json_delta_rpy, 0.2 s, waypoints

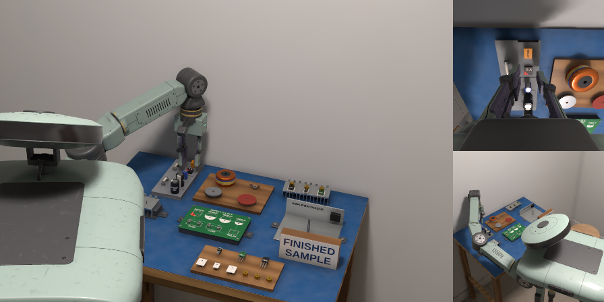R 762 -321 58, 0 0 -100, -39 -92 0, 30. Base. Camera -1176 -224 1157, 87 -9 -48, -8 -100 4

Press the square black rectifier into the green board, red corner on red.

{"arm": {"position": {"x": 0.0, "y": 0.0, "z": -17.0}}, "base": {"forward": -0.1, "left": 0.0, "turn_left": 0.0}}
